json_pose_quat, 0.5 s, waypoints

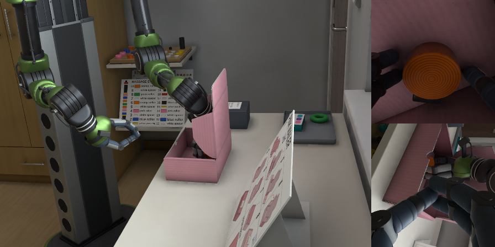R 387 -132 864, 23 89 -40, 3 40 91, 0, tips 0 -4 144, 12 4 147, -12 5 146. L 498 97 741, 7 -1 -100, 15 99 0, 65, tips 0 41 145, 12 -43 147, -12 -40 147. Base. Camera 1384 -961 1390, -64 68 -36, 75 66 -8
{"right": {"position": [0.387, -0.132, 0.864], "rotation": [0.089, 0.074, 0.833, 0.541], "gripper": 0.000, "thumb": [0.000, -0.004, 0.144], "index": [0.012, 0.004, 0.147], "middle": [-0.012, 0.005, 0.146]}, "left": {"position": [0.498, 0.097, 0.741], "rotation": [0.033, 0.077, 0.996, -0.003], "gripper": 0.065, "thumb": [0.000, 0.041, 0.145], "index": [0.012, -0.043, 0.147], "middle": [-0.012, -0.040, 0.147]}, "base": [0.000, 0.000, 0.000]}

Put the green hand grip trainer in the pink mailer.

{"right": {"thumb": [0.000, -0.002, 0.144], "index": [0.012, 0.001, 0.145], "middle": [-0.012, 0.004, 0.146]}, "left": {"position": [0.498, 0.097, 0.798], "index": [0.012, -0.041, 0.147], "middle": [-0.012, -0.041, 0.147]}}
